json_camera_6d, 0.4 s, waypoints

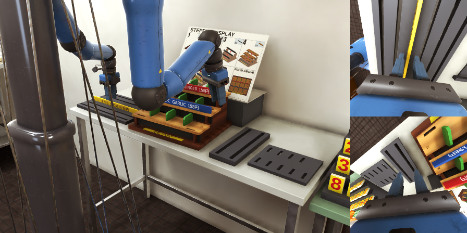R 159 -62 1243, 20 85 49, -51 -33 79, 31. L -322 -98 1712, 0 92 39, 62 -30 72, 26. Base. Camera 636, 0 -92 -39
{"right": {"position": [0.159, -0.062, 1.243], "rotation": [-0.835, 0.410, -0.368, -0.513, -0.333, 0.791], "gripper": 0.031}, "left": {"position": [-0.322, -0.098, 1.712], "rotation": [-0.783, -0.243, 0.572, 0.622, -0.303, 0.723], "gripper": 0.026}, "base": [0.000, 0.000, 0.000]}

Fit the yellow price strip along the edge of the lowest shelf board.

{"right": {"position": [0.159, -0.062, 1.243], "rotation": [-0.835, 0.410, -0.368, -0.513, -0.333, 0.791], "gripper": 0.031}, "left": {"position": [-0.322, -0.071, 1.723], "rotation": [-0.784, -0.244, 0.571, 0.621, -0.304, 0.722], "gripper": 0.026}, "base": [0.000, 0.000, 0.000]}
